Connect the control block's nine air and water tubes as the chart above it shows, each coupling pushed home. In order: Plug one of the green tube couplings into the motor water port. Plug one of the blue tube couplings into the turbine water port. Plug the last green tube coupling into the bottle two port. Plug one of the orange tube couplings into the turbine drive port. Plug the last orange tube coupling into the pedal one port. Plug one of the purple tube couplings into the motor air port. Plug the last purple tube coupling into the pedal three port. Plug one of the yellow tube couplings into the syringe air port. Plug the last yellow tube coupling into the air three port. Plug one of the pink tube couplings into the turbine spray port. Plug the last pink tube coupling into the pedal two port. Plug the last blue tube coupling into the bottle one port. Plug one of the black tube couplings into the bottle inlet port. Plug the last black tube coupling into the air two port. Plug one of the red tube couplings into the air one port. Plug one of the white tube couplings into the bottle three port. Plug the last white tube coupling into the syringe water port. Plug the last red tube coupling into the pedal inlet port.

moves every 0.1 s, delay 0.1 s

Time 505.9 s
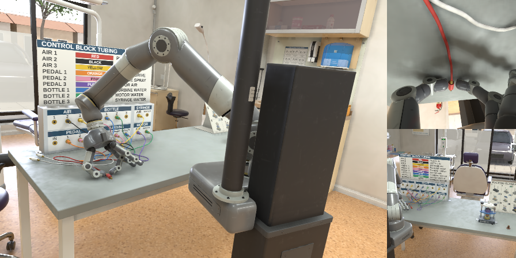C513 R428605488534591474576490564014t500481656i530624657m500518660r470625657e477486471

Rm500495500
Rt500503501m500495500
Rt500502501m500495500
Rt500499500m500496498
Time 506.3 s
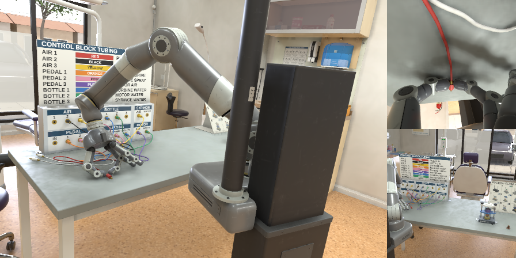C513 R427605488534591474576490564006t500484657i530624657m500513661r470625657e477486471

Rt500506497i500495504m500487492r500497503
Rt500512493i500493506m500479485r500493506
Rt500514492i500493506m500476483r500492506
Rt500515492i500492506m500475483r500492506
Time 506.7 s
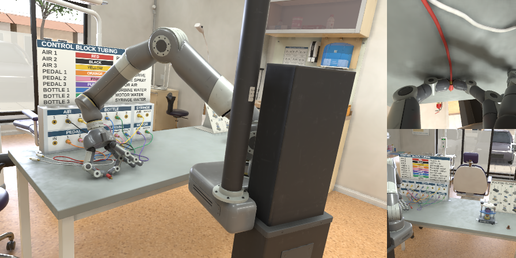C513 R427605488534591474576490564006t500484656i530619662m500513660r470619662e477486471

Ri500492506r500492506
Ri500492506r500492505
Ri500492506r500492505
Ri500507494m500474482r500509493
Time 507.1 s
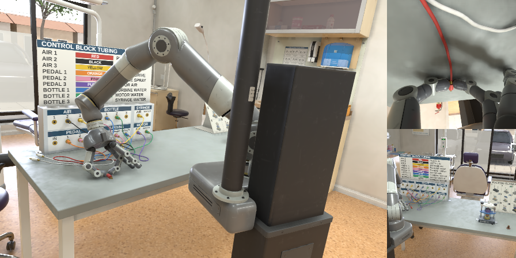C513 R428605488534591475576489564005t500484657i530616664m500513661r470610668e477486471

Ri500513489r500514489
Ri500513488r500514490
Ri500510491r500509493
Ri500501499r500505496
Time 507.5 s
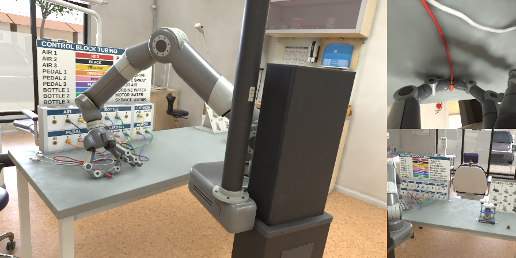C513 R428605488534591475576489564005t500484657i530627654m500513661r470623658e477486471

Ri500498503
Ri500496504
hold
hold
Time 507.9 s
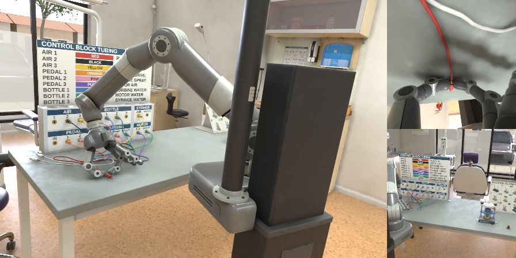C513 R428605488534591474576490564005t500484657i530625657m500513661r470626656e477486471

hold
R501500500
R501496500
R501487500500499499500
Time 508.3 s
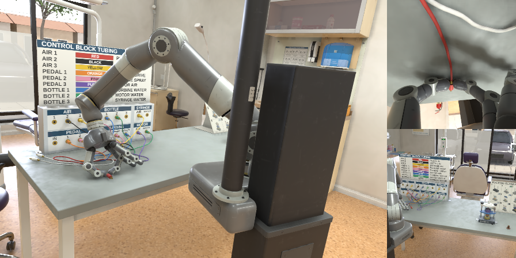C513 R428605488534590474576489564005t500484657i530623658m500513661r470626656e477486471

R500478500500496500500
R497475501500487501500
R495475503499477501500
R492480504498467500500
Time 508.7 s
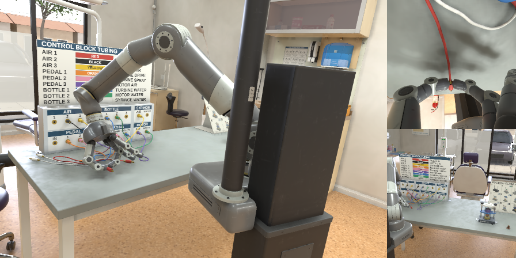C513 R427594489537591481562491578005t500483658i530623659m500512660r470626656e480482469

R491485505498459500500
R490486505498456500500
R491486504498456500500
R491486504498456500500
